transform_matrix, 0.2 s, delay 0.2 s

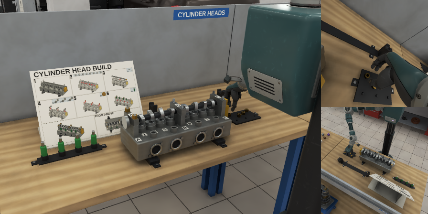R 553 -295 57, 1 1 -100, 98 -22 1, 29, tips 16 24 125, 24 69 125, 6 68 125, -10 41 66, -22 39 60. Base. Camera -423 636 640, 79 -45 -42, -48 -87 3
matrix: 0.219 0.976 0.008 0.553 0.976 -0.219 0.011 -0.295 0.012 0.006 -1.000 0.057; gripper: 0.029; thumb: 0.016 0.024 0.125; index: 0.024 0.069 0.125; middle: 0.006 0.068 0.125; ring: -0.010 0.041 0.066; little: -0.022 0.039 0.060
base: 0.000 0.000 0.000

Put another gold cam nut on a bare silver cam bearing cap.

matrix: 0.462 0.887 0.009 0.551 0.887 -0.462 0.011 -0.295 0.014 0.003 -1.000 0.039; thumb: 0.016 0.025 0.125; little: -0.021 0.039 0.059
